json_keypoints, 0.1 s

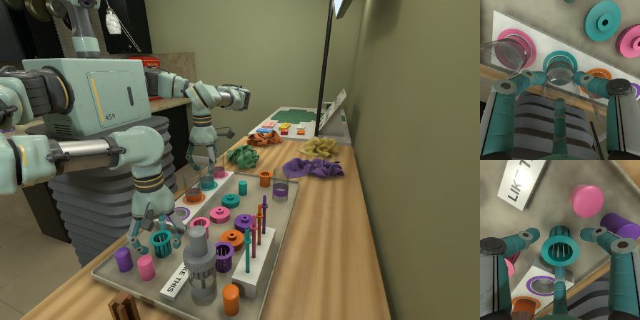R 399 -217 45, 0 0 -100, -100 -9 0, 65, tips 0 -40 146, 35 21 147, -35 20 147. L 366 71 110, 0 0 -100, 81 -59 0, 45, tips 0 30 146, 26 -15 146, -27 -16 146. Base. Camera 739 -537 431, -35 85 -39, 93 37 -2
{"right": {"points": [398.7, -217.1, 164.7, 441.0, -213.3, 44.7, 356.3, -220.5, 44.6], "thumb": [0.0, -40.4, 146.3], "index": [34.9, 20.6, 146.7], "middle": [-35.2, 20.3, 146.9]}, "left": {"points": [366.6, 71.2, 229.6, 392.4, 52.5, 109.4, 339.9, 90.4, 109.7], "thumb": [0.0, 29.8, 146.2], "index": [25.6, -15.2, 146.4], "middle": [-27.1, -15.8, 146.0]}, "base": [0.0, 0.0, 0.000]}

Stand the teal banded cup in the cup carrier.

{"right": {"points": [399.2, -216.5, 163.2, 436.6, -213.2, 43.3, 361.9, -219.5, 43.2], "thumb": [0.0, -36.5, 147.2], "index": [31.0, 17.7, 146.7], "middle": [-30.8, 17.9, 146.9]}, "left": {"points": [366.8, 70.8, 230.0, 387.1, 56.2, 109.9, 345.6, 86.1, 110.1], "thumb": [0.0, 28.3, 145.7], "index": [23.6, -13.7, 145.9], "middle": [-25.1, -14.3, 145.5]}, "base": [-0.2, 0.1, 0.000]}
